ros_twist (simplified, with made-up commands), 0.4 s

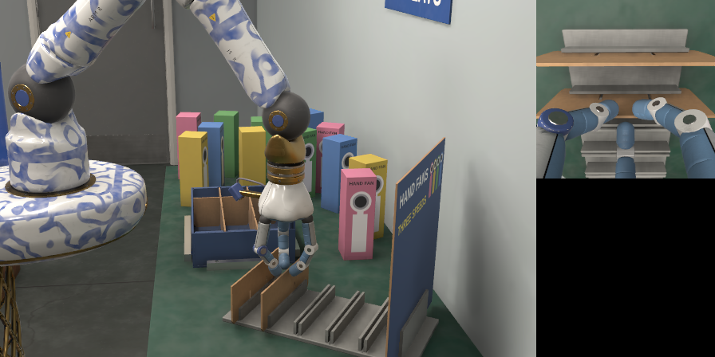R 452 -238 85, 0 0 -100, 92 39 0, 16, tips 0 -16 147, 14 8 147, -14 8 147. Base. Camera 244 -1251 569, 17 94 -31, 98 -17 0

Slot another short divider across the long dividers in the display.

twist: {linear: {x: 0.000, y: 0.000, z: -0.020}, angular: {x: 0.00, y: 0.00, z: 0.00}}
gripper: {position: 0.017}
thumb: {thumb_x: 0.000, thumb_y: 0.000, thumb_z: 0.000}
index: {index_x: 0.000, index_y: 0.000, index_z: 0.000}
middle: {middle_x: 0.000, middle_y: 0.000, middle_z: 0.000}
cmd_vel: {linear: {x: 0.000, y: 0.000}, angular: {z: 0.000}}
